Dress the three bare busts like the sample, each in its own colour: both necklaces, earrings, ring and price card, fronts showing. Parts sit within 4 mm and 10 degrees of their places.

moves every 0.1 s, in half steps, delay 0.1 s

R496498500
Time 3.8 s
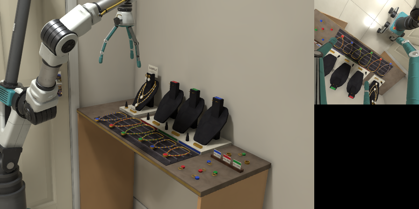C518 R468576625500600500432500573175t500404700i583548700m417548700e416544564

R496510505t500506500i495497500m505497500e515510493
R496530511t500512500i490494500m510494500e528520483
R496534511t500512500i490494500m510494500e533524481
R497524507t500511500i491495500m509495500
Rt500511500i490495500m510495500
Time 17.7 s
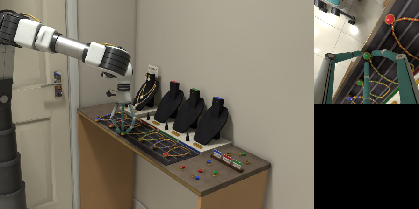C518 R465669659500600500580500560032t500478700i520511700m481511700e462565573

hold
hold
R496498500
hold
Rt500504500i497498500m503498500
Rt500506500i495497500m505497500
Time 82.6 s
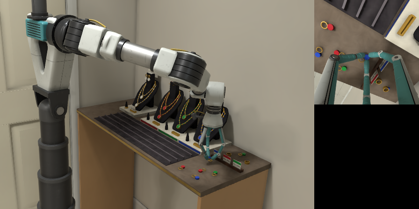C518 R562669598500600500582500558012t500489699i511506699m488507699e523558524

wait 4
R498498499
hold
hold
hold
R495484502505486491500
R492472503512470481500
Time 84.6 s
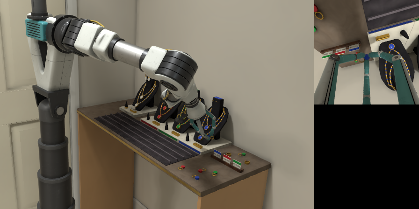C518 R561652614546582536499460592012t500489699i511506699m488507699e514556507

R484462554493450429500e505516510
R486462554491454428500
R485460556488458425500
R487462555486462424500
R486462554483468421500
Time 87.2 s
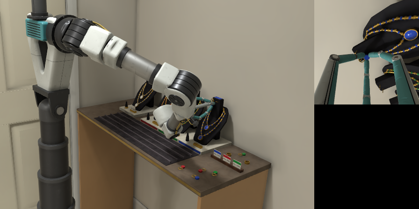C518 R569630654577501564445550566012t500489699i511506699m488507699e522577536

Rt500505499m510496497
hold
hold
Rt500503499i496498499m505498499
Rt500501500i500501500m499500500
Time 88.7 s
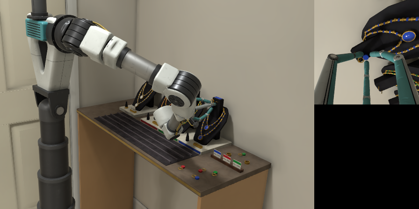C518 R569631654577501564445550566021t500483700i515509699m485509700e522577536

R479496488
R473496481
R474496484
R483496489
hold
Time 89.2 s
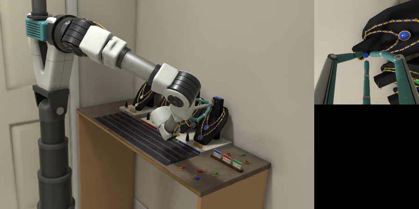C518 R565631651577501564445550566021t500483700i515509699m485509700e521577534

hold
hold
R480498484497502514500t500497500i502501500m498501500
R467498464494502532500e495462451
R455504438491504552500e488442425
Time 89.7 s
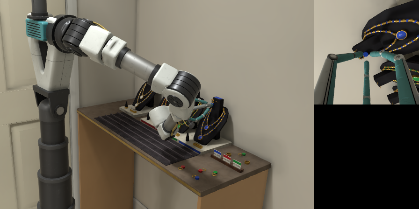C518 R563631649577505563443549566024t500482700i515509699m484509700e521577532

R451510421490506565500
R451520411487510572500
R452524407486514576500
R455526406484520575500
R457528404482522575500
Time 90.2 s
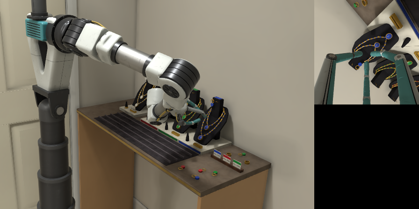C518 R554638630568548555430522568026t500480700i516510699m483510700e517563514

R459530405480526574500
R461532406478530573500
R459534405475532570500
R459536405472534568500
R459542405468536567500
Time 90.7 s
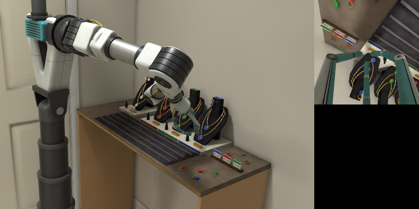C518 R544648608541585533440498580026t500480700i517510699m483510700e510552501

R460546408467538564500
R462558415465536557500
R466568427469532548500
R474572450476522534500
R485564471485512518500
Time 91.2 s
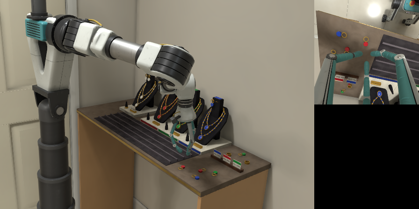C518 R535661588506600505465497594026t500480700i517510699m483510700e511551502

R492542488493506508500
hold
hold
hold
hold
R497512501
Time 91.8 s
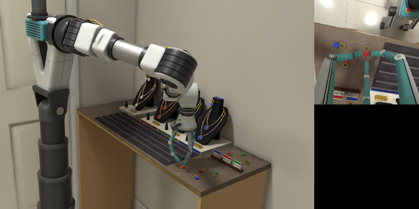C518 R533668585500600500469500595026t500480700i517510699m483510700e513553506

R497524501501498498500
R498534499e508502512
R498530499e508506514
R498520499
R496508500500500500500
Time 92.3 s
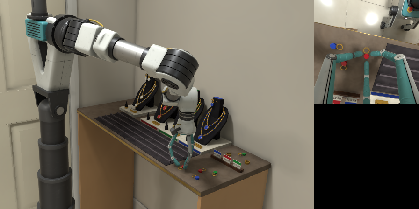C518 R534673585500600500468500595026t500480700i517510699m483510700e515554508

hold
hold
Rt500501500
Rt500504500i498499500m503498500
Rt500506500i496498500m505497500
hold
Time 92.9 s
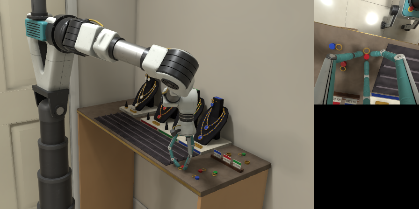C518 R534674585501600500468500595024t500482700i516509699m484509700e515555508

Rt500506500i496498500m505497500
Rt500506500i496498500m505497500
Rt500506500i496497500
Rt500503499i497498499m503498499
Rt500507497i492495496m509495496
Rt500508497i491495496m510494496
hold
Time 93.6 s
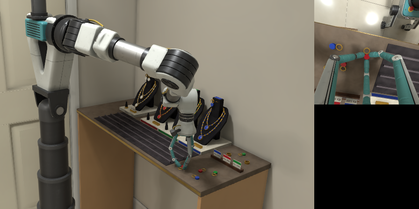C518 R534674585501600500468500595013t500487700i511507700m489506700e515555508

R496496500m509495497
R496478500
R496460500
R497462501
hold
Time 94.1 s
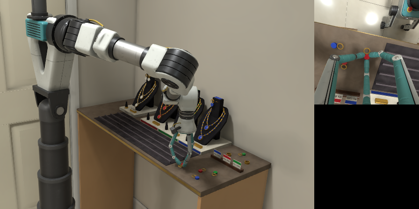C518 R534671585500600500468500595012t500488699i511507699m489507700e514554507

hold
R497496501
hold
R496494500500498500500
R496482505502490494500
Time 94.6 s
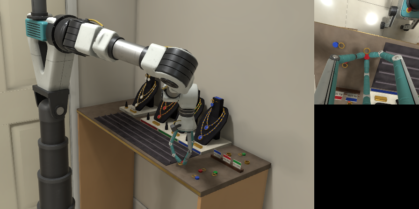C518 R534669585500600500468500595012t500488699i511507699m489507700e514553506

R494470515506478490500
R488460538510462480500
R483460562513446473500
R480462586513434466500
R477466600512428462500
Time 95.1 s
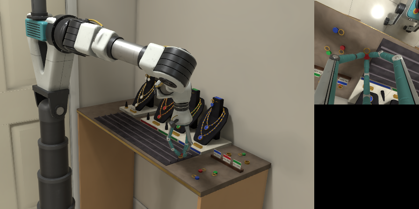C518 R533663593512599507445500584012t500488699i511507699m489507700e513552505

R476470608510426457500
R476472613505428453500e528530549
R473474616501430451500e533536564
R474474619498430448500e535538576
R471474620495432447500
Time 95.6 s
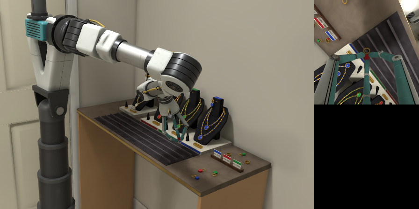C518 R530656618535591525413521544012t500488699i511507699m489507700e518558515

R470472619492434443500
R467468620491438441500
R466468622487440439500
R466466622484444436500e521538630
R465464626480448435500e517530641
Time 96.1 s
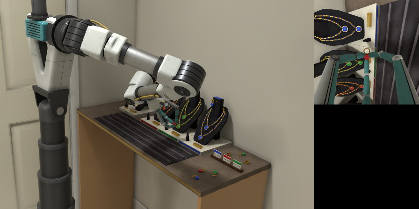C518 R525649645555573540420560498012t500488699i511507699m489507700e525569537

R463464625477452431500e509524651
R462462627475454431500e498516656
R462462627474458428500t500506498m510495496e491506659
R462460627472462427500e479504657
R464462628470468427500e464518645
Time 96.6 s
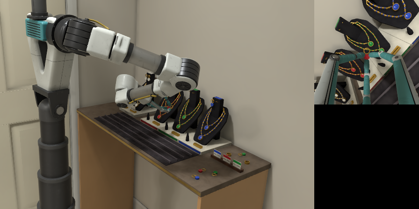C518 R518640673570548552468587463012t500488699i511507699m489507699e527574572

R467462626467472425500e455528624
R471464626465476424500e447542604
R479466623465480424500e444548586
R490474616464484426500e444544575
R502480606467488430500e448536564
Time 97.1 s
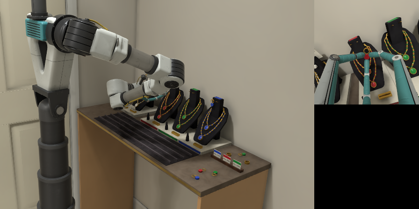C518 R513631701579519558525576440012t500488699i511507699m489507699e516581600

R515490583472492440500e460522549
R523496558479496454500e474516529
R521500529487498472500e487508512
R511500511e497504501
hold
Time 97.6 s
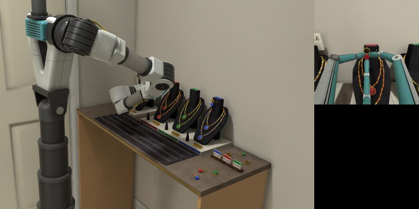C518 R517628716580500559552550431012t500488699i511507699m489507699e507586610

hold
Ri491497497m509495497
R499498502
R506500507503500503500
R515504512505502504500
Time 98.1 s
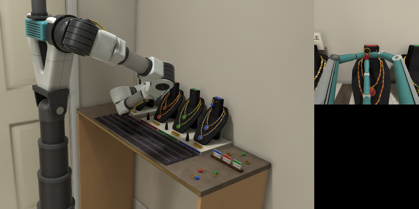C518 R517628716580499560552550431012t500488699i511508699m489507700e507586610

R517506513505502504500
R513508511
R506508507
R501508503
R497506501
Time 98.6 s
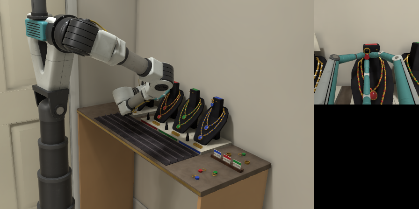C518 R520630719581500559550553432012t500488699i511508699m489507700e507587611

hold
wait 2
Rt500503499i495498498m504498498
Rt500501500i499500500m499500500
Rt500499500i501501500m499501500
Rt500498500i501501500m498501500
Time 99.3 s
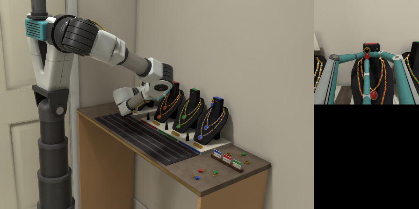C518 R521630719581499559550553432014t500487700i512508699m489507699e506588611

Rt500498500i501501500m498501500
Rt500497500i502501500m497502500
hold
Ri501500500m498501500
Ri499500500
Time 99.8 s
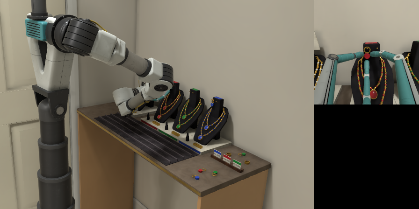C518 R520631719581500559550553432021t500483700i515509700m486509699e506588611

Ri499499500
R494496498
R488496493
R480496486
R471498480
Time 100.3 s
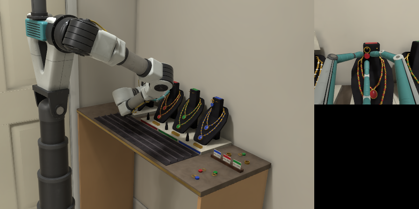C518 R520631718581500559550553432021t500483700i515509700m485509700e506588611

R474498484
R482498491
hold
hold
hold
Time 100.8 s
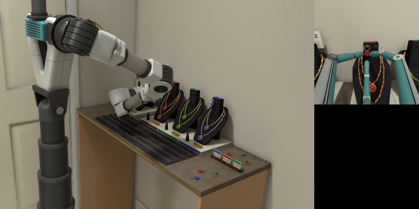C518 R516631715581500559550553432021t500483700i515509700m485509700e506589610

R487496482503500510500t500498500i502501500m498501500
R482498463506500524500
R488502429512502541500
R503506403518506554500m499500500
R517512378522510566500e557498372
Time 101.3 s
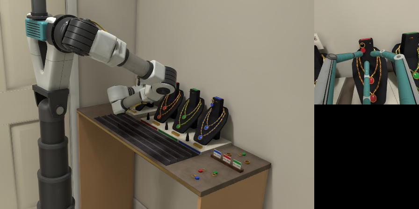C518 R515632708580510559540563434025t500481700i516509700m484510700e509589604

R526514364522514571500e556492352
R535514359522520572500e548486341
R539514359520524570500e538480333
R540516361519528569500e527472333
R540516361517530567500e519460332
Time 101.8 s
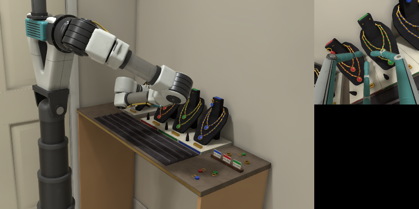C518 R522638678573543553492582444025t500481700i516510700m483510700e521588573

R542516362516534566500
R542516362514538565500
R544518363510542564500
R543518364508544563500
R544518363505546560500
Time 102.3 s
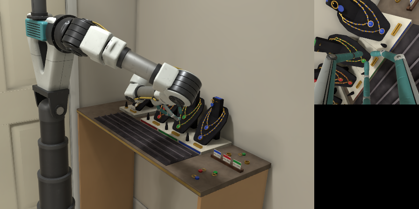C518 R531644647557571541440570462025t500481700i517510700m483510700e523577538

R544518363503550559500
R544518363500552556500
R545520365496554554500
R545522365493556553500
R545524365490558550500
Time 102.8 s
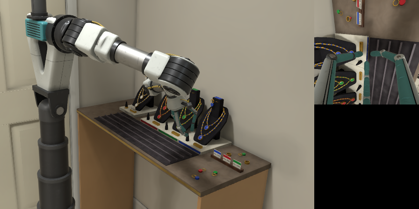C518 R540651615534591524407536493025t500481700i517510700m483510700e517560512

R545528365486558548500
R544534369485558546500
R538546378483554539500
R534554395483548532500
R522558427485534522500
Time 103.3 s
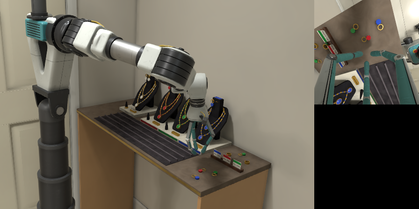C518 R549659586508600506405505532025t500481700i517510700m483510700e511552503

R511554459491520512500
R502536484
R498516495
hold
hold
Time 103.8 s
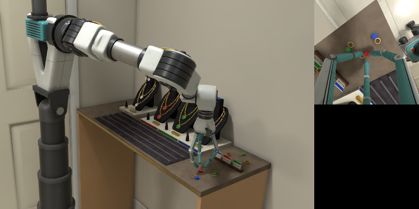C518 R551668578500600500410500543025t500481700i517510700m483510700e512554505

hold
R496512500499498502500
R496526500
R496534500
R497532501e510506514
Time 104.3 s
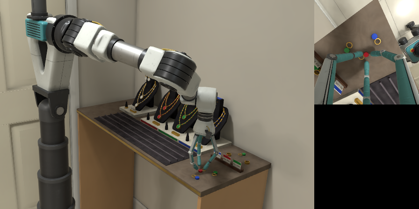C518 R551671578499600500410499543025t500481700i517510700m483510700e513555506

Re505504508
R497508501
R496502500t500499500
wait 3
Rt500503500i498499500m502499500
Rt500505500i496498500m504498500
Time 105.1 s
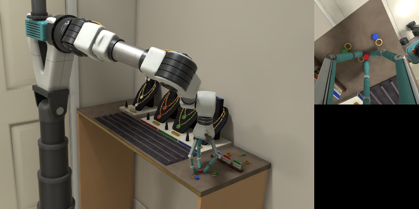C518 R551674578500600500410500543025t500481699i517509699m483510699e514556507

hold
Rt500505500i496498500m504498500
Rt500505500i496498500m504498500
Rt500505500i496498500m504498500
Rt500501500i496497500m504497500
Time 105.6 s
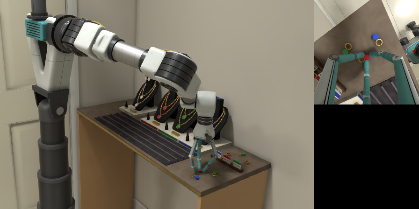C518 R551674578500600500410500543015t500487700i512507700m488507700e514556507

Rt500504498i495497498m505497498
Rt500507497i491495496m509495496
Rt500508497
hold
Rt500506498
R496496500
R496478500
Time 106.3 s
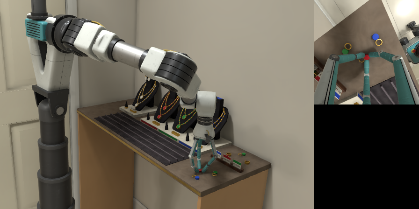C518 R551674578500600500410500543012t500488699i511506699m489507699e514556507

R497460501
R497460501
hold
hold
hold
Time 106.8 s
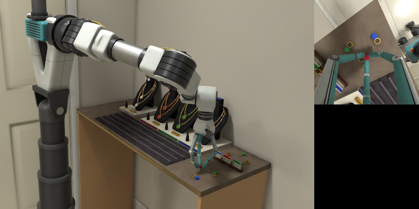C518 R551669578500600500410500543012t500488699i511506699m489507699e513554506

hold
R492480510505500493500
R487464523509498486500
R476450553518498475500
R463446585525498469500
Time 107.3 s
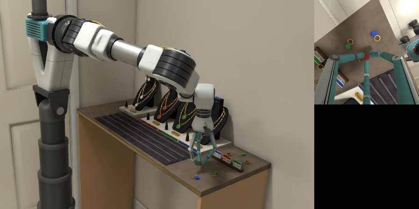C518 R550666581504600503409503542012t500488699i511506699m489507699e512553504

R452448614529498462500
R448450630532498461500
R445454639533496459500
R446456642533496459500
R446460642533496459500e528558556
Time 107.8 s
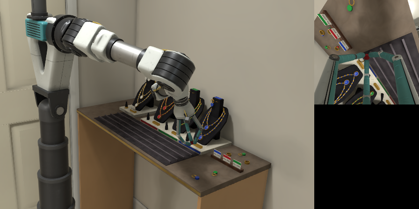C518 R542655607531592524412519543012t500488699i511506699m489507699e512555504

R446462642533498459500e531570570
R448462643533498459500
R448462643533498459500
R448462641533496459500
R448462641533498459500
